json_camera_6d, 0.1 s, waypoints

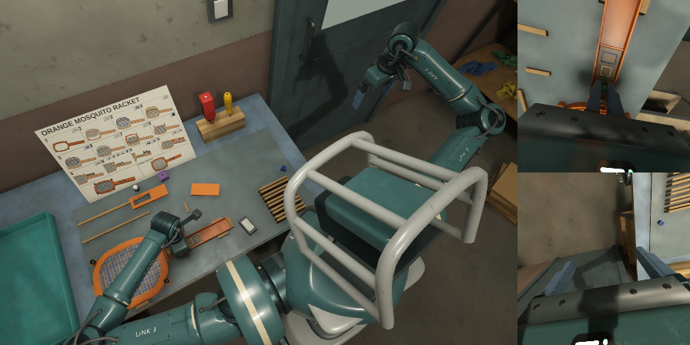R 353 -236 880, -3 45 89, -88 42 -25, 110. L -253 234 923, -4 46 89, 48 79 -39, 11. Base. Camera 989, 3 -46 -89
{"right": {"position": [0.353, -0.236, 0.880], "rotation": [0.483, 0.787, -0.384, -0.875, 0.417, -0.246], "gripper": 0.110}, "left": {"position": [-0.253, 0.234, 0.923], "rotation": [0.879, -0.408, 0.246, 0.475, 0.790, -0.388], "gripper": 0.011}, "base": [0.000, 0.000, 0.000]}

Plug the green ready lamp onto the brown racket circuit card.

{"right": {"position": [0.352, -0.236, 0.880], "rotation": [0.483, 0.787, -0.384, -0.875, 0.417, -0.246], "gripper": 0.110}, "left": {"position": [-0.254, 0.240, 0.938], "rotation": [0.879, -0.408, 0.247, 0.475, 0.790, -0.388], "gripper": 0.000}, "base": [0.000, 0.000, 0.000]}
